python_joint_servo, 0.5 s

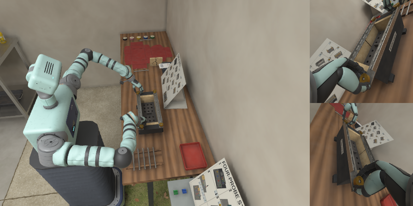R joints 82 30 -85 100 66 -63 76, 443 69 992, 0 0 -100, 74 67 0, 21, tips 13 23 104, 20 56 105, 5 57 105. L joints 39 93 -57 104 102 -36 4, 446 407 993, -1 1 -100, -90 43 1, 21, tips 14 -22 104, 20 -56 105, 5 -56 105. Torso joints 343. Base. Camera 428 -725 2026, 9 69 -72, 99 -13 0
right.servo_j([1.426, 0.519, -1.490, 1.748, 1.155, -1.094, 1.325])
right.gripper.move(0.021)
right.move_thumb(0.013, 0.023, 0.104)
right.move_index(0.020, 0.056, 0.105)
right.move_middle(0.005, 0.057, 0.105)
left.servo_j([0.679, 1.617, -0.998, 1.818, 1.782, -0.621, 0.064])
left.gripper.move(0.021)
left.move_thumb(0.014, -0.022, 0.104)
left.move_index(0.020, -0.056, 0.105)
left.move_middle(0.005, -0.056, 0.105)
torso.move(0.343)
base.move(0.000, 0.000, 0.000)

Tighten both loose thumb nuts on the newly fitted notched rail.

right.servo_j([1.515, 0.263, -1.521, 1.610, 1.456, -1.902, 2.587])
right.gripper.move(0.005)
right.move_thumb(0.013, 0.029, 0.103)
right.move_index(0.019, 0.053, 0.104)
right.move_middle(0.006, 0.054, 0.104)
left.servo_j([0.742, 1.345, -0.840, 1.339, 2.585, -1.489, -1.030])
left.gripper.move(0.006)
left.move_thumb(0.013, -0.027, 0.103)
left.move_index(0.020, -0.052, 0.105)
left.move_middle(0.005, -0.054, 0.104)
